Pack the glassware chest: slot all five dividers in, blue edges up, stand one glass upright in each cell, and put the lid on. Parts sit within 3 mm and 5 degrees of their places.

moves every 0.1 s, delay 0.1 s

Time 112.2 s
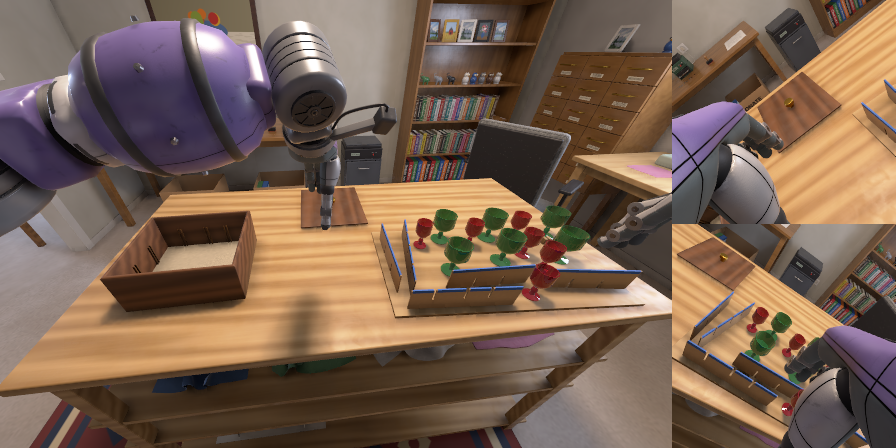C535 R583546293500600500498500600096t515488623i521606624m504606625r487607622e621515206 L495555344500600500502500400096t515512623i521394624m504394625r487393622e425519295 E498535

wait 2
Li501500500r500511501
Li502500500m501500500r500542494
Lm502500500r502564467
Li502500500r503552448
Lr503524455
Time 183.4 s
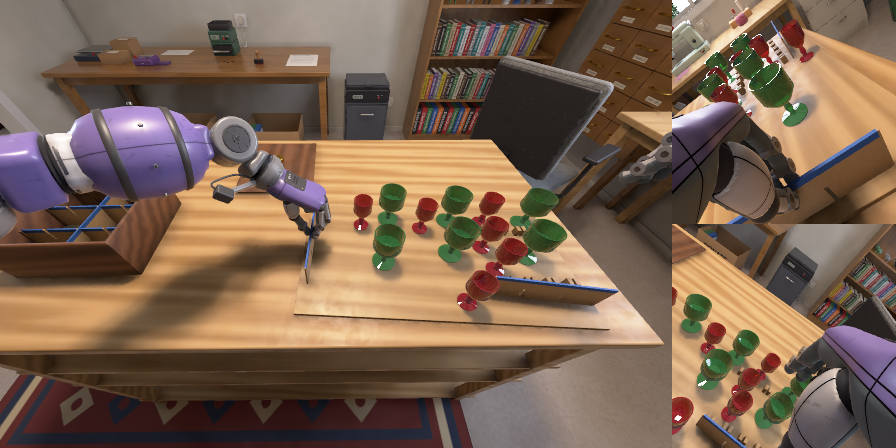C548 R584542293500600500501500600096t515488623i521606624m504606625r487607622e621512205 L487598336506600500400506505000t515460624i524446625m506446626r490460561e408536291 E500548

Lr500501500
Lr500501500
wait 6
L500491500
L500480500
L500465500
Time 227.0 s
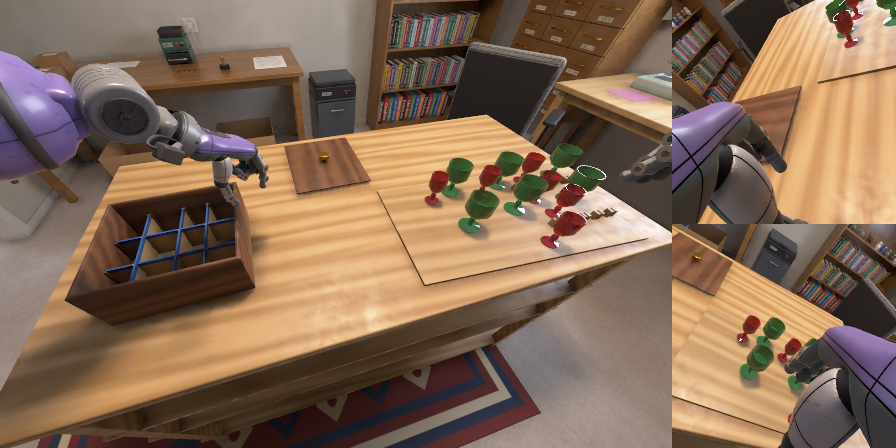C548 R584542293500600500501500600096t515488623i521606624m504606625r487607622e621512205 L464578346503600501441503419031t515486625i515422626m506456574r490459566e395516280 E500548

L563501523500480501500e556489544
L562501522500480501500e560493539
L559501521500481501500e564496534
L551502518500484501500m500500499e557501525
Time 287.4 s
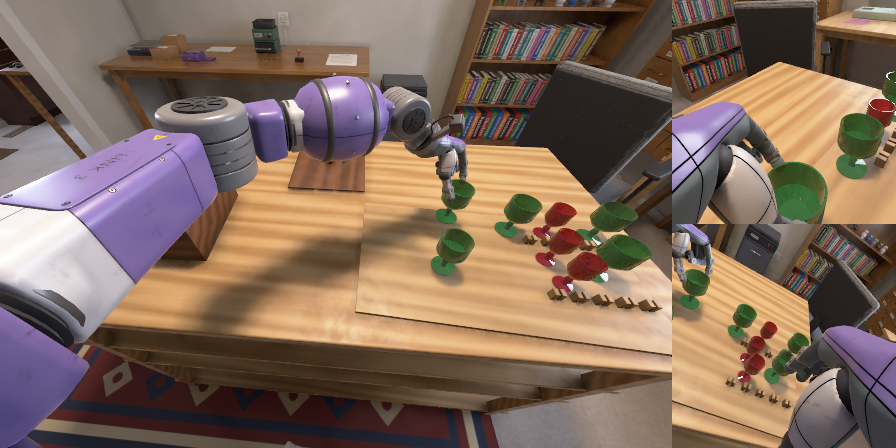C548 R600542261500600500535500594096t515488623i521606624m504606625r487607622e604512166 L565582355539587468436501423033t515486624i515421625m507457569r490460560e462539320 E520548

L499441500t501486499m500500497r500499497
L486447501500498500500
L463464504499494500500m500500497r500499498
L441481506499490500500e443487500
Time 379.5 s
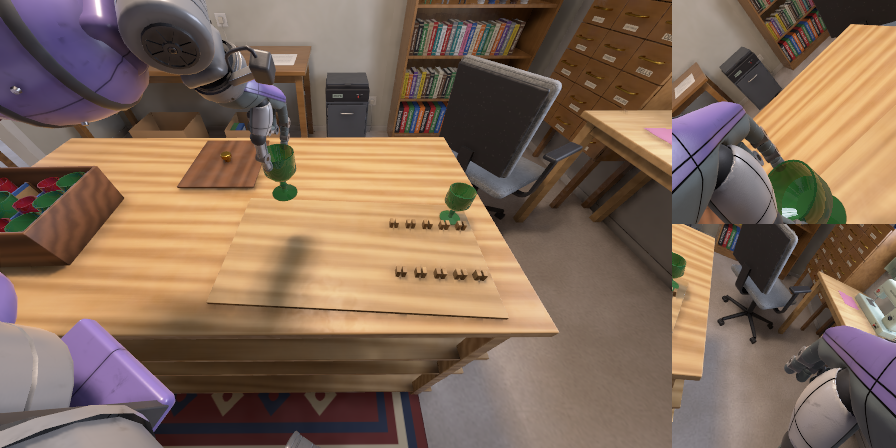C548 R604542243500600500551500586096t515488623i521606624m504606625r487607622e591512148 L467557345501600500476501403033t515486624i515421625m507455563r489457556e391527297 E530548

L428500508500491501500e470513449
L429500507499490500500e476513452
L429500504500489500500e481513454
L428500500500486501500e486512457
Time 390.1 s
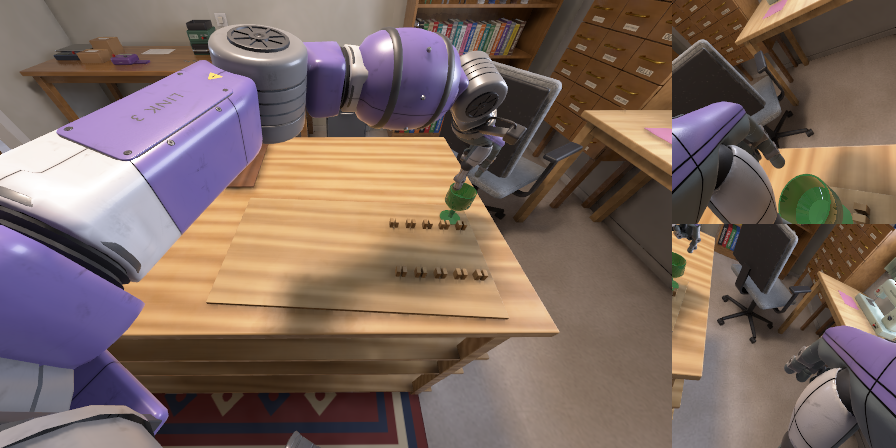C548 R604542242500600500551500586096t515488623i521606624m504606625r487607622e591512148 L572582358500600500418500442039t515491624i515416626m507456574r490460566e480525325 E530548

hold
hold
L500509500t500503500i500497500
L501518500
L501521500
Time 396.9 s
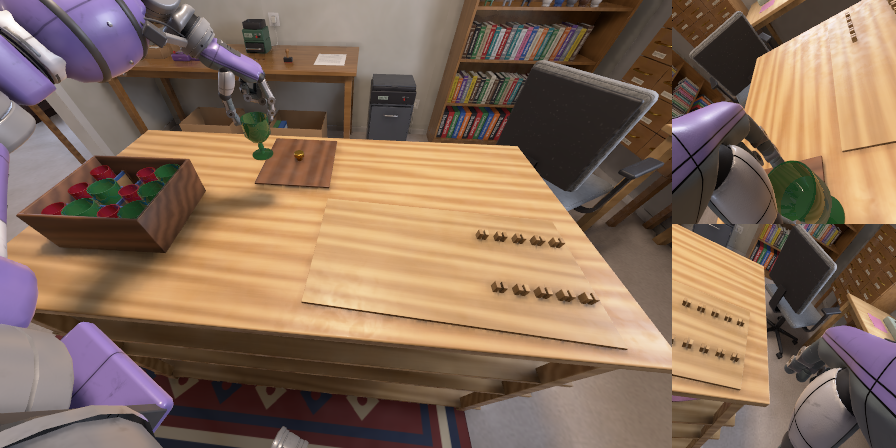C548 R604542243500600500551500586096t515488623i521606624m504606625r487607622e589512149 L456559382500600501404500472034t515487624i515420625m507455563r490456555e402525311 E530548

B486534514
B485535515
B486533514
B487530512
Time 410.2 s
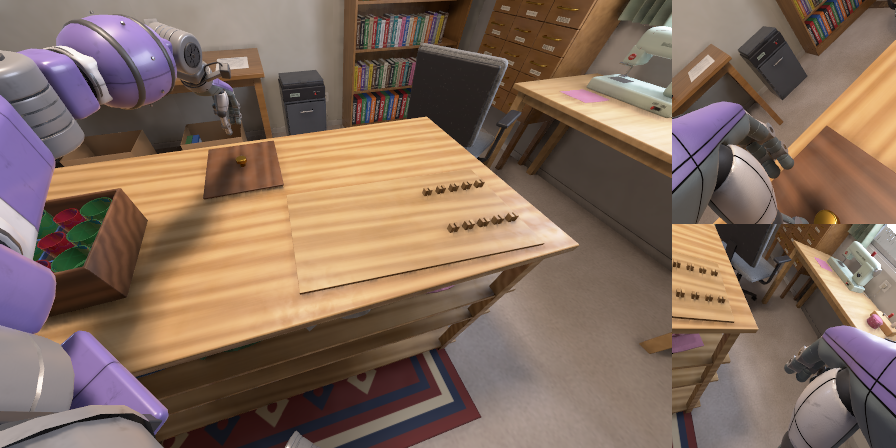C548 R604542242500600500551500586096t515488623i521606624m504606625r487607622e591512148 L429579415500600500500500400046t515484624i524423625m506423625r490460566e413528317 E530548

L494516499
L495525499
L498530500
L501534500
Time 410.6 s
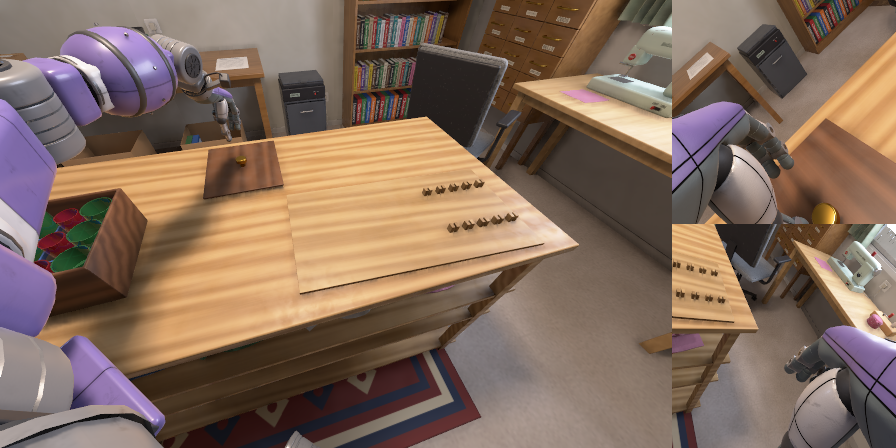C548 R604542243500600500551500586096t515488623i521606624m504606625r487607622e591512148 L427587415500600500500500400046t515484624i524423625m506423625r490460566e413531317 E530548

L501533500
L500531500
L500527500
L500521500
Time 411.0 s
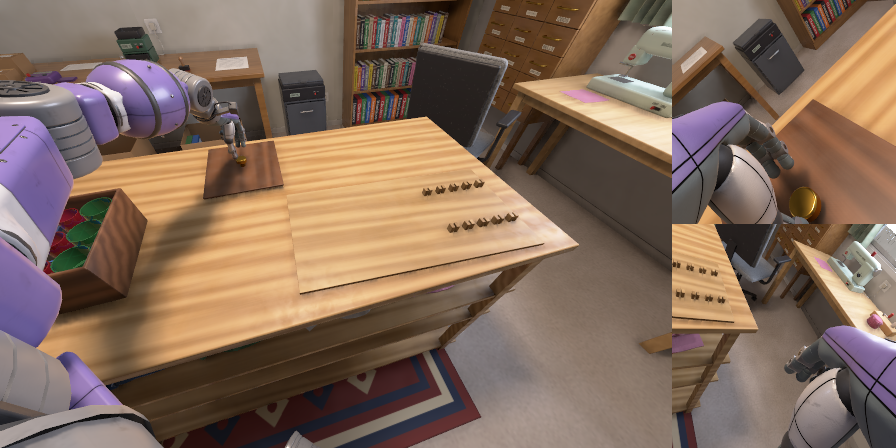C548 R604542243500600500551500586096t515488623i521606624m504606625r487607622e591512148 L428599415500600500500500400046t515484624i524423625m506423625r490460566e414535318 E530548

L500516500
L500509500
hold
L500500500
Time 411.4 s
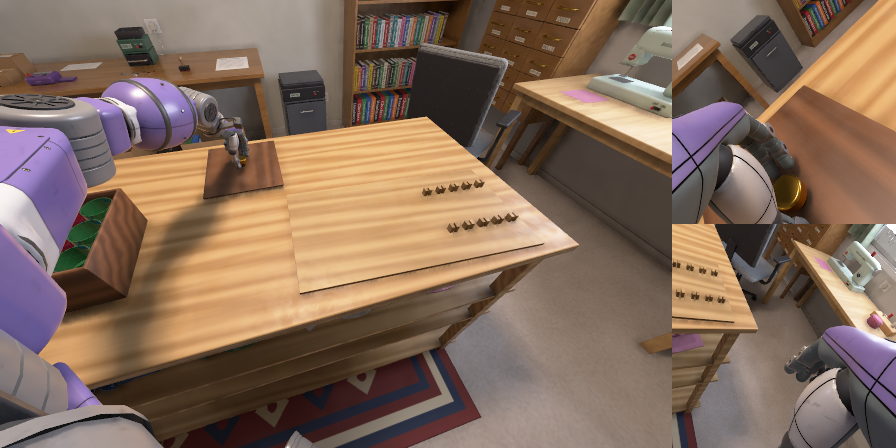C548 R604542242500600500551500586096t515488623i521606624m504606625r487607622e591512148 L428606415500600500500500400046t515484624i524423625m506423625r490460566e416538319 E530548

hold
Lt500497500i500503500m500503500
Lt500495500i500505500m500505500
Lt500495500i500505500m500505500
Lt500495500i500505500m500505500
Lt500496500i500505500m500505500
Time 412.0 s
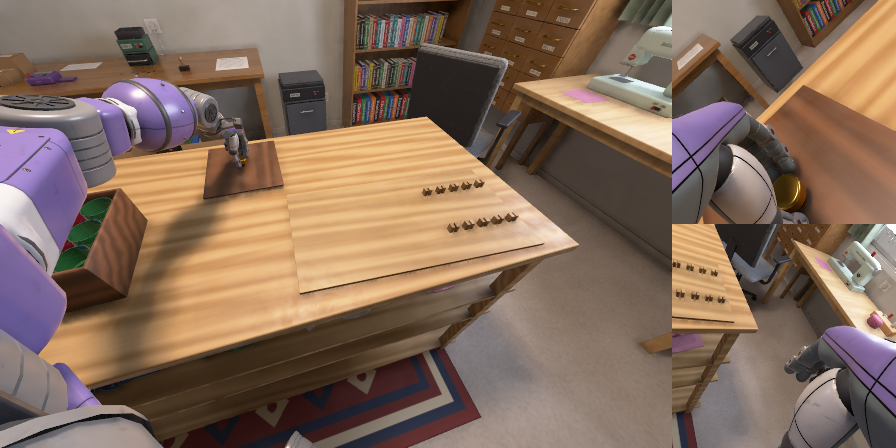C548 R604542242500600500551500586096t515488623i521606624m504606625r487607622e591512148 L428606415500600500500500400035t515479624i524429625m506429625r490460566e416538319 E530548

Lt500496500i500505500m500505500
Lt500496500i500505500m500505500
Lt500496500i500505500m500505500
Lt500495500i500505500m500500499
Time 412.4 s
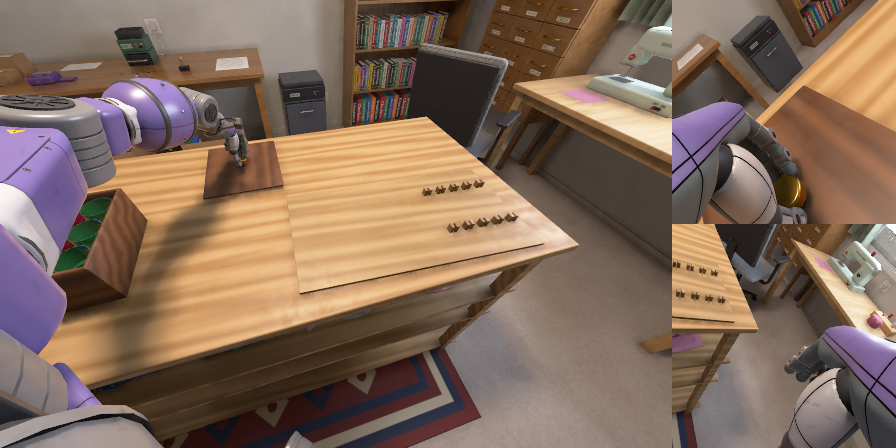C548 R604542242500600500551500586096t515488623i521606624m504606625r487607622e591512148 L428606415500600500500500400026t515475625i524434626m506433626r490460566e416538319 E530548

Lt500494499i500503499m500503499r500500499
Lt501483495i499507498m500507497r500500497
Lt502475492i498511496m499512496
Lt502480494i498509497m500509497r500500497
Lt502480494i498511497m500511496r500500497
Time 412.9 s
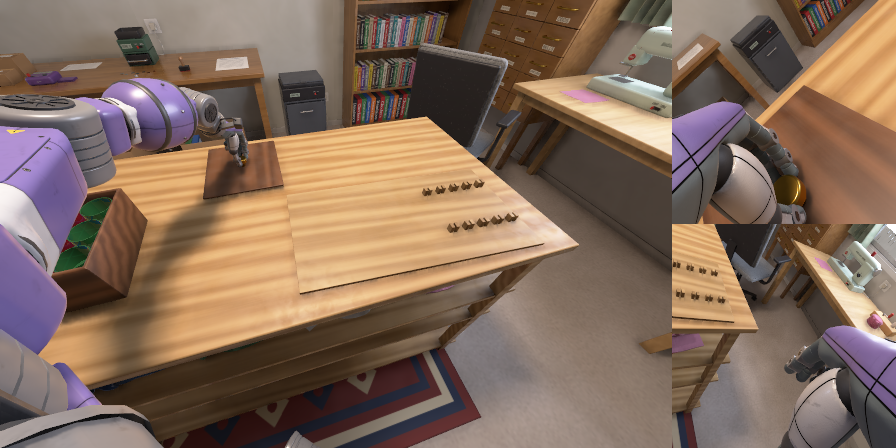C548 R604542242500600500551500586096t515488623i521606624m504606625r487607622e591512148 L428606415500600500500500400023t515473624i524435625m506434625r490460563e416538319 E530548

Lr500500497
Lr500500497
hold
Lr500503501
hold
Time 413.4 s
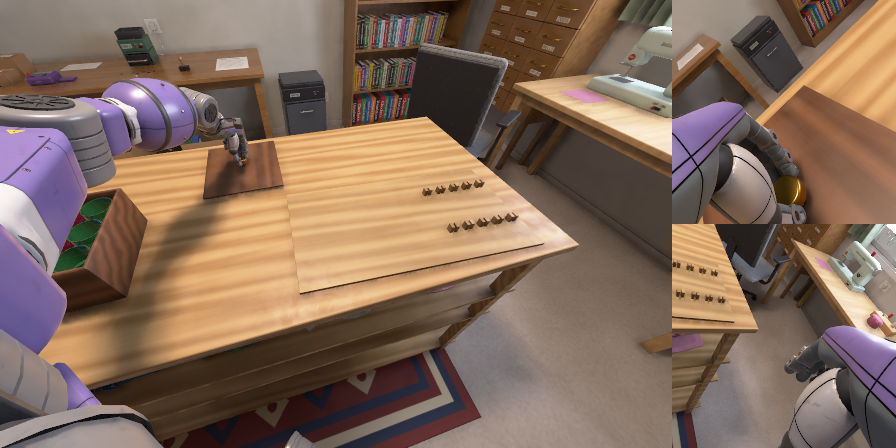C548 R604542242500600500551500586096t515488623i521606624m504606625r487607622e591512148 L428606415500600500500500400023t515473624i524436625m507435625r490462561e416538319 E530548

hold
Lr500502502
Lr500502502
Lr500502502
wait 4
L500493500
L500485500
L500473501
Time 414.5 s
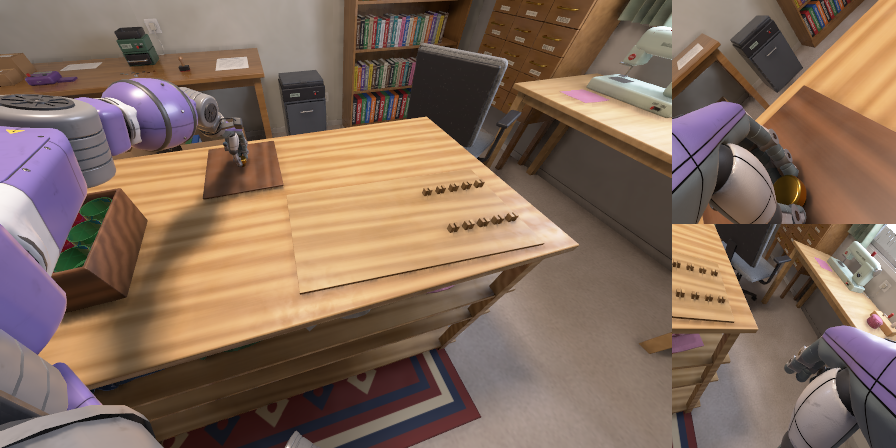C548 R604542242500600500551500586096t515488623i521606624m504606625r487607622e591512148 L427604414500600500500500400023t515473624i524435626m507434625r490465564e415537318 E530548

L500463500e493484498
L500453500e493480498
L500447499e493480496
L504446499500499500500e496481497
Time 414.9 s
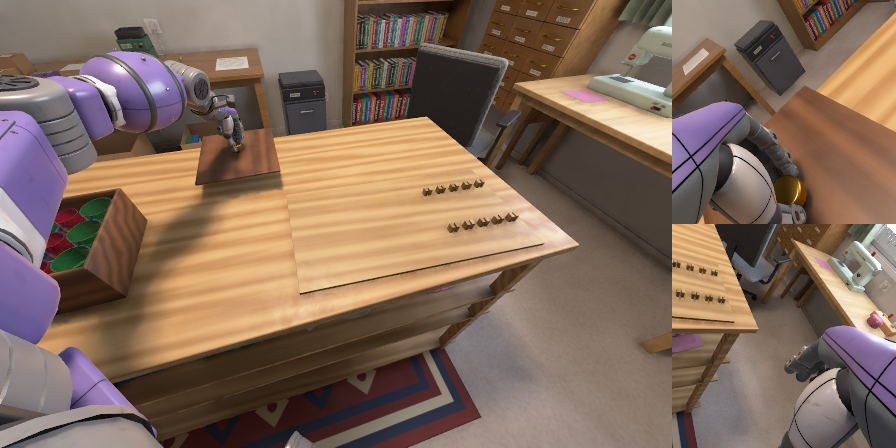C548 R604542242500600500551500586096t515488623i521606624m504606625r487607622e591512148 L428588415500600500500500400023t515473624i524436626m507435625r490465564e412530317 E530548

L510449497500498499500
L525465494500495500500
L539482491500492500500
L547495489499491500500
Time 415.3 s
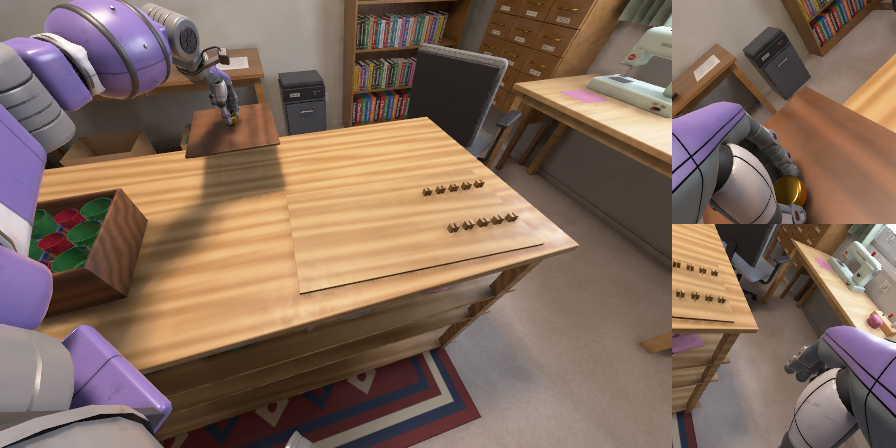C548 R604542243500600500551500586096t515488623i521606624m504606625r487607622e591512148 L432572413501600501504501400023t515473624i524436626m507435625r490465564e412526317 E530548

L548499489499490500500
L547500489500490500500e515494508
L548500488500490500500e519492510
L547500488500490500500
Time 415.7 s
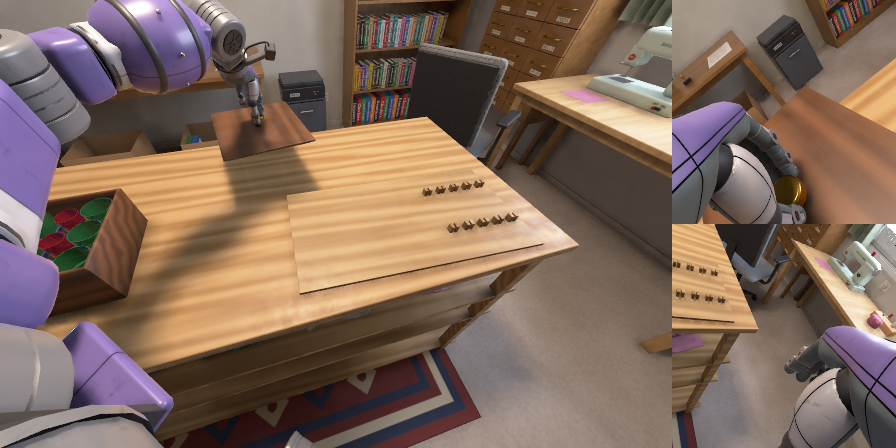C548 R604542243500600500551500586096t515488623i521606624m504606625r487607622e591512148 L454571408501600501520500402023t515473624i524436626m507435625r490465564e418523320 E530548

L549500488500490500500
L548500488500490499500
L548500488499490499500
L547500488499490500500
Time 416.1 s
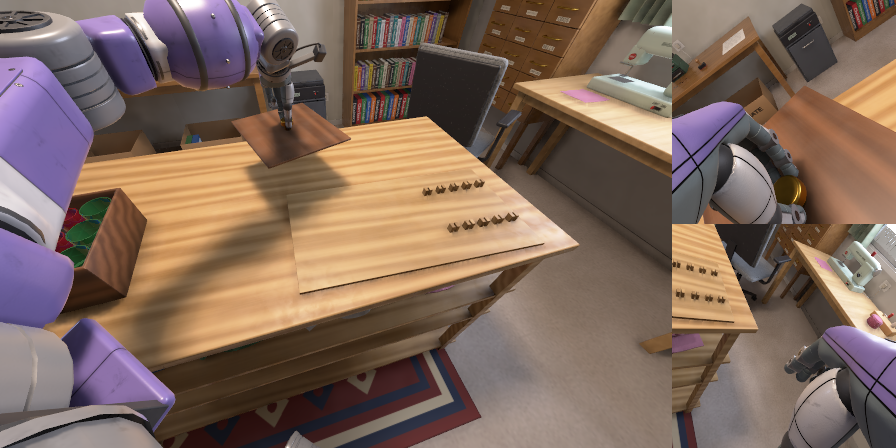C548 R604542242500600500551500586096t515488623i521606624m504606625r487607622e591512148 L474571403501600501534500406023t515473624i524436626m507435625r490465564e431522325 E530548

L547500489500491500500e539496510
L543500490500491500500e538495507
L535500491500492500500e533498505
L526500493500495500500e525499503
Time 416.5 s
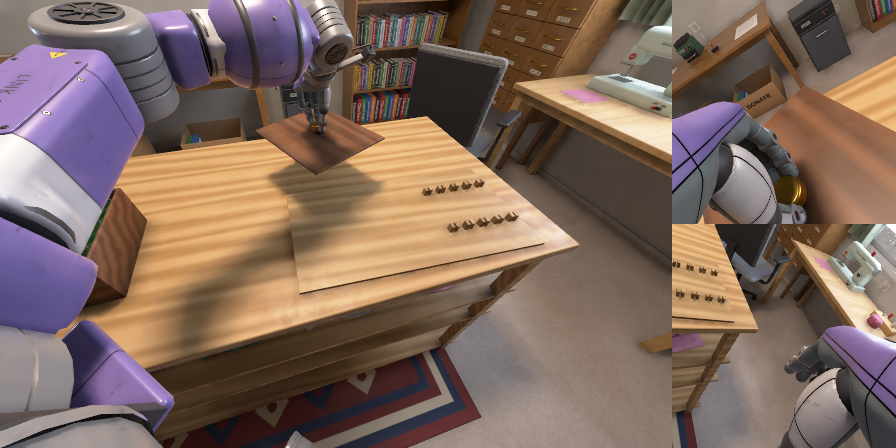C548 R604542243500600500551500586096t515488623i521606624m504606625r487607622e591512148 L493571398501600500546500411023t515473624i524436626m507435625r490465564e446521328 E530548

L518500495500497500500
L509498498500498500500
hold
hold
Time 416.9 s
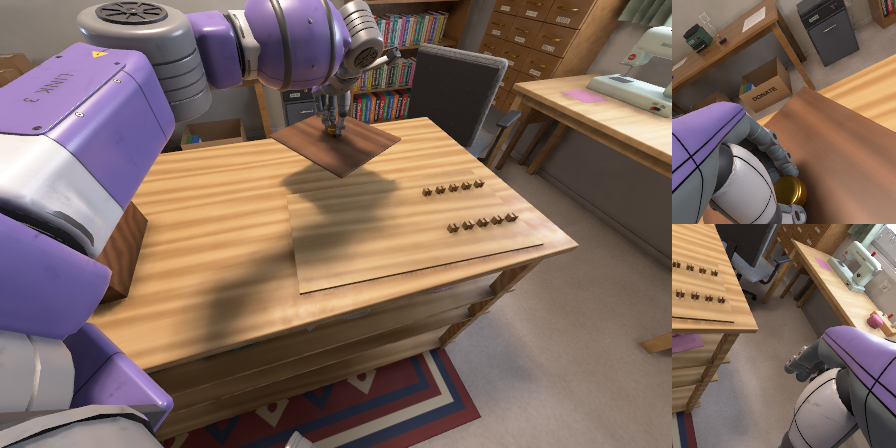C548 R604543243500600500551500586096t515488623i521606624m504606625r487607622e591512148 L499572397501600500551500414023t515473624i524436626m507435625r490465564e451521329 E530548

hold
hold
hold
L499498500
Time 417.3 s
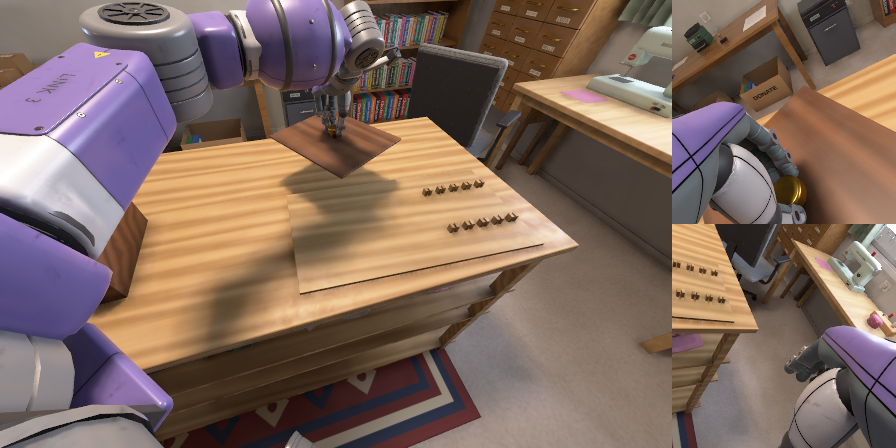C548 R604543243500600500551500586096t515488623i521606624m504606625r487607622e591512148 L499572397501600500550500414023t515473624i524436626m507435625r490465564e451521329 E530548

hold
hold
hold
B500500502
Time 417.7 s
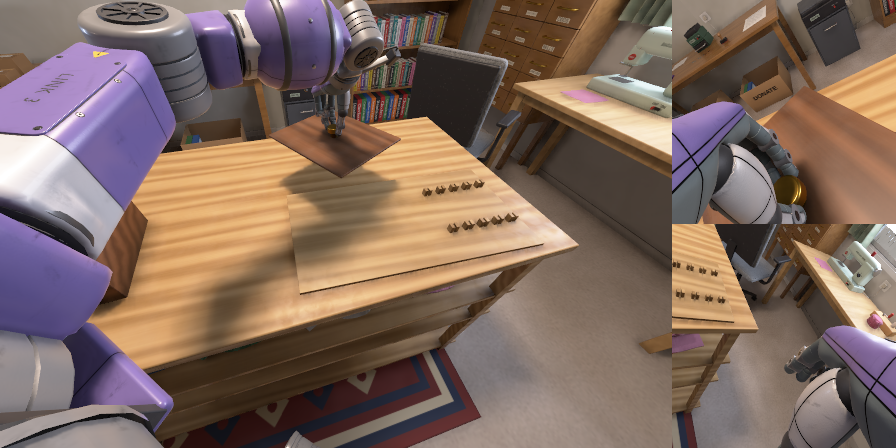C548 R604543243500600500551500586096t515488623i521606624m504606625r487607622e591512148 L499572397501600500550500414023t515473624i524436626m507435625r490465564e451521329 E530548

B501499508
B502497518
B502495528
B503493538
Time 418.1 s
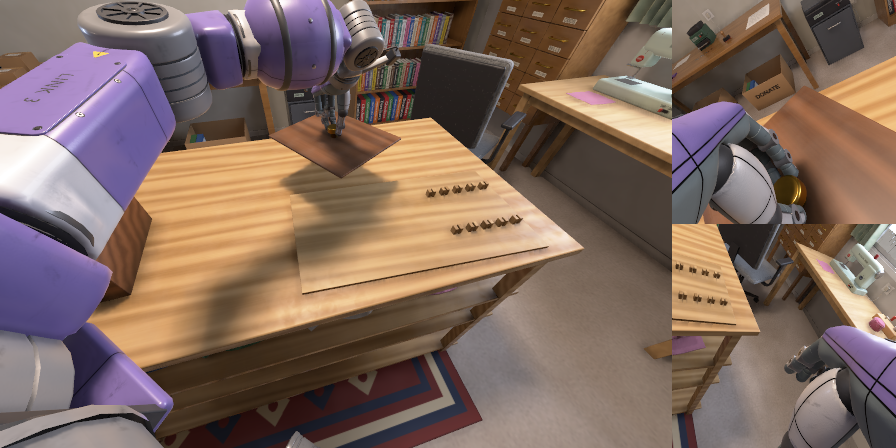C548 R604542243500600500551500586096t515488623i521606624m504606625r487607622e592512149 L499572397501600500550500414023t515473624i524436626m507435625r490465564e450521328 E530548

B504491546
B505490555
B506489561
B507488568
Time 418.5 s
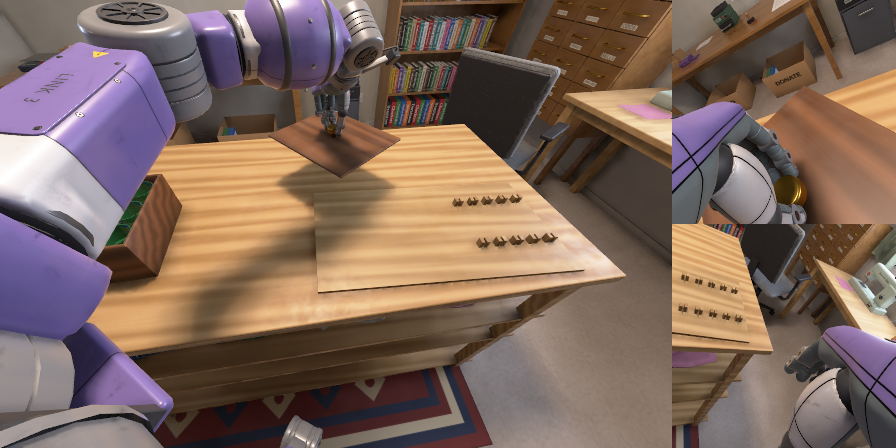C548 R604543243500600500551500586096t515488623i521606624m504606625r487607622e593512151 L499572397501600500550500414023t515473624i524436626m507435625r490465564e448521328 E530548

B507487574
B507486576
B508485581
B508485583
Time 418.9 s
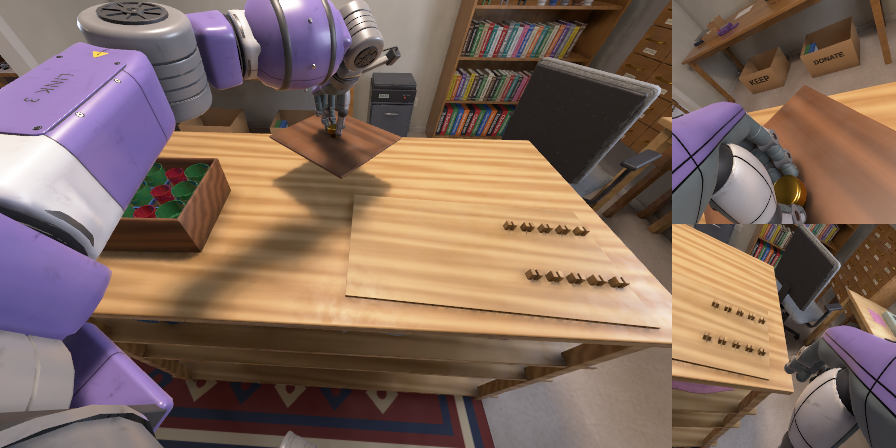C548 R604543243500600500551500586096t515488623i521606624m504606625r487607622e594512151 L499572397501600500550500414023t515473624i524436626m507435625r490465564e448521328 E530548

B508485586
B508485586
B508486583
B508486583
